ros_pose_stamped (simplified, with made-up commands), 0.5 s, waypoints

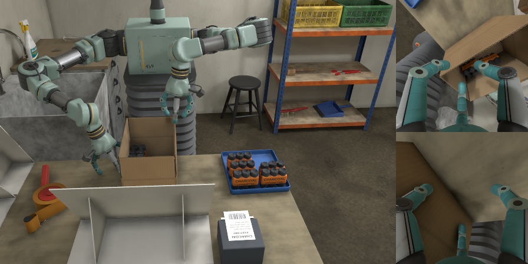R 487 -170 900, 1 31 -95, -88 -46 -16, 119, tips 0 -68 146, 58 34 147, -58 34 147. L 447 60 1090, 3 -12 -99, 100 -7 4, 53, tips 0 35 147, 30 -17 147, -30 -17 147. Base. Camera 1539 57 1695, -85 7 -53, 7 100 0
right_pose: {position: {x: 0.4873, y: -0.1705, z: 0.8996}, orientation: {x: -0.850, y: 0.503, z: 0.076, w: 0.137}}
right_gripper: {position: 0.1192}
right_thumb: {thumb_x: 0.0000, thumb_y: -0.0683, thumb_z: 0.1461}
right_index: {index_x: 0.0583, index_y: 0.0338, index_z: 0.1471}
right_middle: {middle_x: -0.0578, middle_y: 0.0343, middle_z: 0.1466}
left_pose: {position: {x: 0.4468, y: 0.0595, z: 1.0900}, orientation: {x: 0.729, y: 0.681, z: -0.032, w: 0.054}}
left_gripper: {position: 0.0531}
left_thumb: {thumb_x: 0.0000, thumb_y: 0.0346, thumb_z: 0.1469}
left_index: {index_x: 0.0301, index_y: -0.0172, index_z: 0.1465}
left_middle: {middle_x: -0.0298, middle_y: -0.0172, middle_z: 0.1466}
base: {forward: 0.0000, left: 0.0000, turn_left: 0.000}

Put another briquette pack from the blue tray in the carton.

right_pose: {position: {x: 0.4871, y: -0.1705, z: 0.8995}, orientation: {x: -0.850, y: 0.504, z: 0.075, w: 0.137}}
right_gripper: {position: 0.1203}
right_thumb: {thumb_x: 0.0000, thumb_y: -0.0686, thumb_z: 0.1471}
right_index: {index_x: 0.0586, index_y: 0.0339, index_z: 0.1471}
right_middle: {middle_x: -0.0599, middle_y: 0.0342, middle_z: 0.1466}
left_pose: {position: {x: 0.4588, y: 0.2191, z: 1.0800}, orientation: {x: 0.470, y: 0.882, z: -0.015, w: 0.023}}
left_gripper: {position: 0.0530}
left_thumb: {thumb_x: 0.0000, thumb_y: 0.0352, thumb_z: 0.1470}
left_index: {index_x: 0.0300, index_y: -0.0173, index_z: 0.1461}
left_middle: {middle_x: -0.0303, middle_y: -0.0171, middle_z: 0.1464}
base: {forward: -0.0007, left: 0.0008, turn_left: 0.000}
